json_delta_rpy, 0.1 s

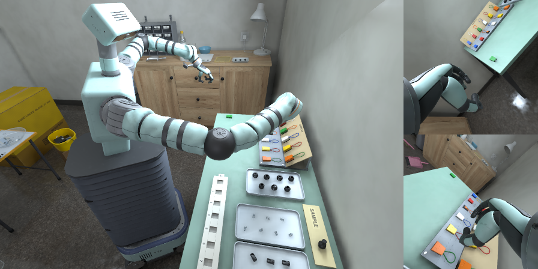R 620 -246 150, -8 3 -100, 49 87 -1, 16, tips 14 20 91, 14 60 92, 6 37 62. L 526 297 161, -1 0 -100, -82 58 1, 17, tips 14 -18 90, 14 -60 92, 5 -36 62. Base. Camera 164 -821 688, 21 76 -62, 95 -31 -6

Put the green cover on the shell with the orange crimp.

{"right": {"position": {"x": -17.6, "y": -17.1, "z": 2.4}, "rotation": {"roll": -0.3, "pitch": -0.8, "yaw": 0.1}, "grip": 0.20}, "left": {"position": {"x": 4.3, "y": -11.5, "z": 0.8}, "rotation": {"roll": 0.0, "pitch": 0.2, "yaw": 4.5}}}
